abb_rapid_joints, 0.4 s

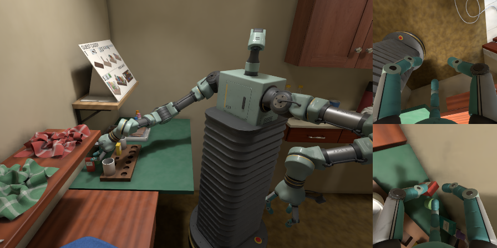R joints 50 25 -41 69 29 -82 140, 737 -347 899, 66 -36 -65, -13 -92 38, 35, tips 0 -25 146, 22 12 147, -22 13 147. L joints 25 97 -53 138 95 -79 -50, 245 417 904, 0 0 -100, 50 87 0, 60, tips 0 38 146, 33 -19 146, -33 -19 146. Torso joints 409. Base. Camera 857 648 1511, -52 -74 -43, -82 57 4
T_ROB_R: MoveAbsJ [49.8,25.2,-40.9,68.7,29.3,-81.9,140.0], vmax, fine, tool0;
T_ROB_R: g_MoveTo 34.8;
T_ROB_R: Set_thumb [0.0,-25.4,146.4];
T_ROB_R: Set_index [22.1,12.5,146.6];
T_ROB_R: Set_middle [-21.8,13.0,146.8];
T_ROB_L: MoveAbsJ [24.8,96.7,-52.7,138.1,95.1,-79.3,-50.0], vmax, fine, tool0;
T_ROB_L: g_MoveTo 59.9;
T_ROB_L: Set_thumb [0.0,37.8,146.5];
T_ROB_L: Set_index [32.8,-18.8,146.5];
T_ROB_L: Set_middle [-33.1,-19.1,146.5];
Set_torso [409.1];
Set_base [0.0,0.0,0.0];

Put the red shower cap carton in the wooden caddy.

T_ROB_R: MoveAbsJ [51.8,23.7,-42.3,60.3,26.9,-74.2,137.2], vmax, fine, tool0;
T_ROB_R: g_MoveTo 34.5;
T_ROB_R: Set_thumb [0.0,-25.2,146.4];
T_ROB_R: Set_index [21.4,12.5,146.5];
T_ROB_R: Set_middle [-21.7,13.9,146.7];
T_ROB_L: MoveAbsJ [24.8,96.7,-52.7,138.1,95.1,-79.2,-49.9], vmax, fine, tool0;
T_ROB_L: g_MoveTo 59.8;
T_ROB_L: Set_thumb [0.0,37.9,146.4];
T_ROB_L: Set_index [32.8,-18.9,146.4];
T_ROB_L: Set_middle [-33.2,-19.2,146.4];
